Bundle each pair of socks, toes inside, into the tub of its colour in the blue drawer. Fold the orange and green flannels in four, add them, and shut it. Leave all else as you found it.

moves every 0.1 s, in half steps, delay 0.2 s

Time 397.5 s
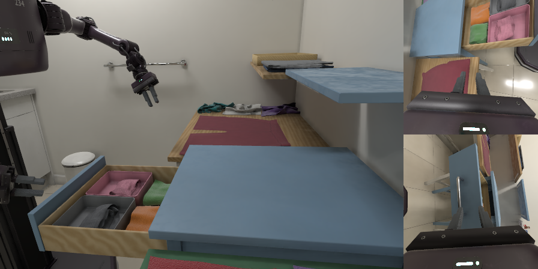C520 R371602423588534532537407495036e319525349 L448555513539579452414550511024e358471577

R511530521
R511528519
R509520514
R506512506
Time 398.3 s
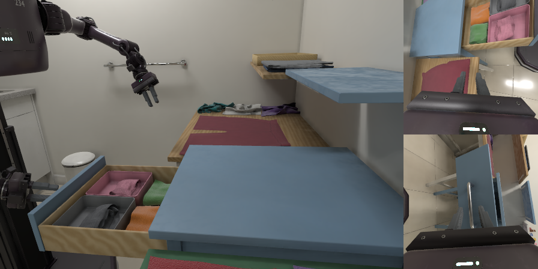C520 R374611430588534532538408495036e319532360 L448555513539579452414550511024e358471577

hold
R502500500
R506502502
R512506503
R516508505
R518508507
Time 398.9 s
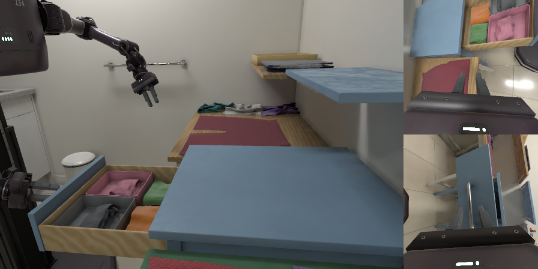C520 R375612431588534532538408495036e320533360 L447555513539579452414550511024e358471577

R520508507
R520508507
R518508507
R512506505
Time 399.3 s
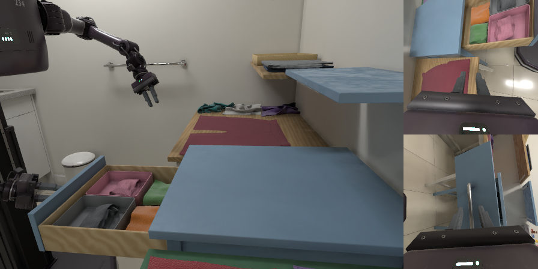C520 R380614433588534532538408495036e321534362 L448555513539579452414550511024e358471577

R508504502
hold
R500500500
hold
